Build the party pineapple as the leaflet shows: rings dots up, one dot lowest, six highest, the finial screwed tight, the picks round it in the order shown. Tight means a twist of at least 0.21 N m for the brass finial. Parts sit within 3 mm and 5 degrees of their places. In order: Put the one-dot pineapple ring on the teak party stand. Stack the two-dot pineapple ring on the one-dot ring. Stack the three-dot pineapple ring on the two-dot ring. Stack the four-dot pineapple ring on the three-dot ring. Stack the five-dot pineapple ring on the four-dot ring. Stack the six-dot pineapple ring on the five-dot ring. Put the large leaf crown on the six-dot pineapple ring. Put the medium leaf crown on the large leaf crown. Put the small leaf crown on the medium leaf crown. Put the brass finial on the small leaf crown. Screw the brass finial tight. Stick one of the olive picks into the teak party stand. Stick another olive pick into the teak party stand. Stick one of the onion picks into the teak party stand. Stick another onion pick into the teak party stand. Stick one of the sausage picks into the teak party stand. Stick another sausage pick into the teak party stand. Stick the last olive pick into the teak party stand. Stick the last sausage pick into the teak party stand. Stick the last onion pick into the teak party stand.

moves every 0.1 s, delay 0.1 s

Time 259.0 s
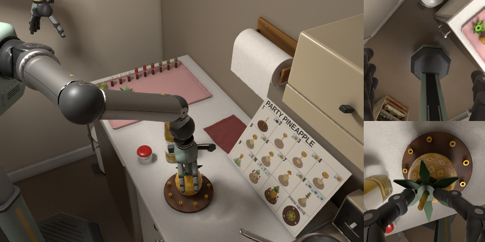C543 R511736444513598517503517402024t500478644i523592637m500519644r477592637e446626397 L351698612500600500594500466126t500576645i523426647m500426647r477426647e286603581

R496502498501502489500
R496502499500502492500m500510503
hold
Rm500510503
hold
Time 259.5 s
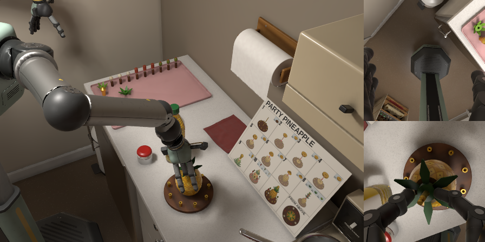C543 R510736444528594517503517401025t500478644i523592637m500520644r477592637e440627393 L351698612500600500594500466126t500576645i523426647m500426647r477426647e286603581

Rm500510503
R498502498500499504500
R499502497500498509500
R500502497500498512500e518502512
R501502498500498513500m500511503
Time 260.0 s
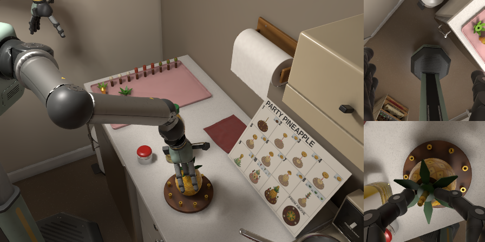C543 R511736444522596517503517402025t500478644i523592637m500520644r477592637e442626395 L351698612500600500594500466126t500576645i523426647m500426647r477426647e286603581

R501502498500498513500
R500502498500498513500
R500502498500497513500
R501502498499497513500m500512504
R501502498499498513500
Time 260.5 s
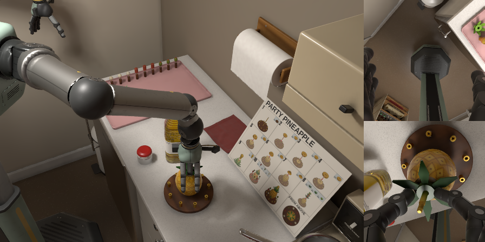C543 R511736444498598518503518402025t500478644i523592637m500521644r477592637e453626403 L351698612500600500594500466126t500576645i523426647m500426647r477426647e286603581

R501502499500498512500
R500503499500498508500
Rm500505501
R498498500500500501500t500498500i500502498m500494498r500502498
Rm500490497
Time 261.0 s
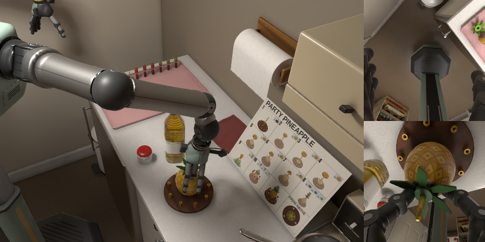C543 R512737443481597516503517402036t500478644i523592637m500531648r477592637e461628412 L352698612500600500594500466126t500576645i523426647m500426647r477426647e286603581

Ri500503498r500503498
hold
Rm500495499
Rt500498500i500501499m500497499r500501499
Rt500493500i500504497m500502500r500504497
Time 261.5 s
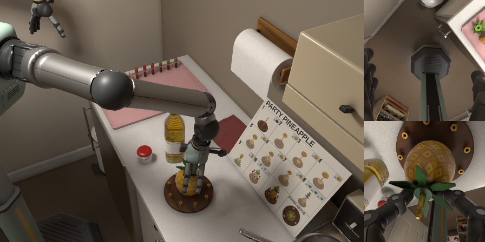C543 R512737443480597516503517401031t500476644i523596635m500524646r477596635e462628413 L351698612500600500594500466126t500576645i523426647m500426647r477426647e286603581

Rt500488500i500505496m500508500r500505496
Rt500485500i500505496m500513500r500505496
Rt500487500m500517500
Ri500502498m500512500r500502498
Rt500496500i500502499m500505500r500502499
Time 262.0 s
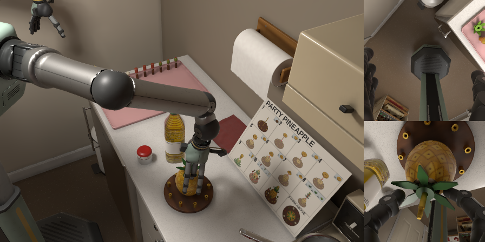C543 R512737444480597516503517402056t500462645i523601630m500536646r477601630e462628413 L351698612500600500594500466126t500576645i523426647m500426647r477426647e286603581

Rm500499500
hold
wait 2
Rt500502500m500497500
Rt500504500i500499501m500494500r500499501
Rt500501500i500500499m500499500r500500499
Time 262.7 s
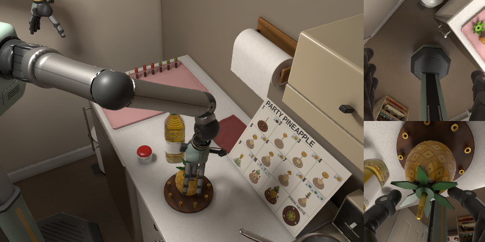C543 R512737444480597516503517401063t500459644i523603629m500540646r477603629e462628413 L351698612500600500594500466126t500576645i523426647m500426647r477426647e286603581

Rt500502500i500499500m500497500r500499500
R498495499t500501500i500501499m500501500r500501499
R498483499
R497470499m500501500e494492495
R495458501
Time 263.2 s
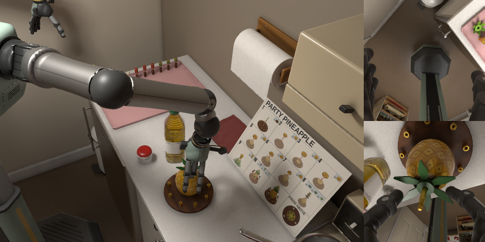C543 R512732443481597516503517401058t500461645i523603628m500537646r477603628e461627412 L351698612500600500594500466126t500576645i523426647m500426647r477426647e286603581

R487460506501500499500e487477494
R471478515
R458496523500500499500
R453507526
R453511525500500499500
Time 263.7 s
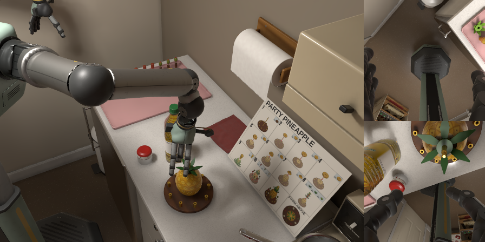C543 R498721451483597516503517402058t500461645i523603629m500537646r477603629e452619405 L351698612500600500594500466126t500576645i523426647m500426647r477426647e286603581

R454512526e490508488
R455512527501499499500e495510493
R455513529500498500500e501509497
R456514531500497500500e509511505
R460514533500496501500e516512510
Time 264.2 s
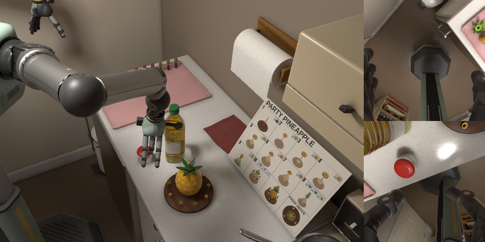C543 R474728466484597515506517402058t500461645i523603629m500537646r477603629e447622400 L351698612500600500594500466126t500576645i523426647m500426647r477426647e286603581

R463515534499495502500e524513518
R465517536498494502500e531516526
R467517539499492501500e534520532
R471517542501488498500e534522537
R475517544502485495500e534523542
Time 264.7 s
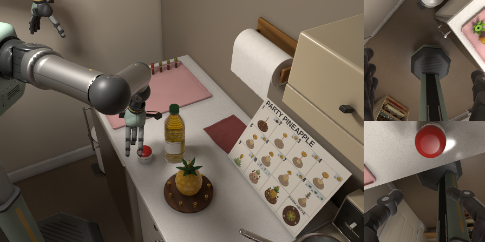C543 R455737486480597511517515403058t500461645i523603629m500537646r477603629e460630411 L351698612500600500594500466126t500576645i523426647m500426647r477426647e286603581

R478517545504483491500e530527546
R481515546506481488500
R482515548507479485500
R484515548509477483500
R486516548510476482500
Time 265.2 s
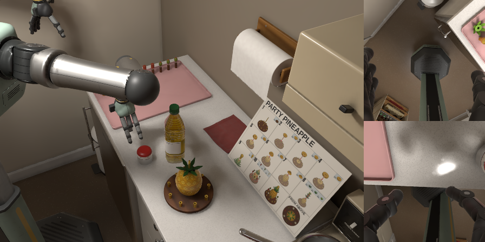C543 R445747512496599516553516417058t500461645i523603629m500537646r477603629e476644436 L351698612500600500594500466126t500576645i523426647m500426647r477426647e286603581

R488515548509476481500
R489513549509477482500
R490511549507477484500
R491510550505478487500
R491507551502480489500e495517548
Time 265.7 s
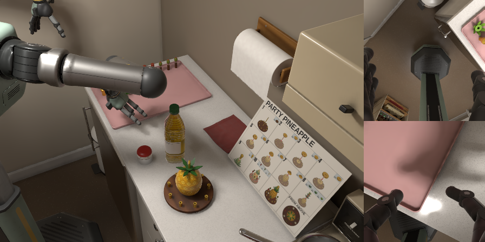C543 R440755540514593533587504451058t500461645i523603629m500537646r477603629e480659462 L351698612500600500594500466126t500576645i523426647m500426647r477426647e286603581

R491503551499482492500e493511550
R492499553496484496500
R493497554491486499500
R494493553487489502500e481495563
R494489554484491504500e474488569
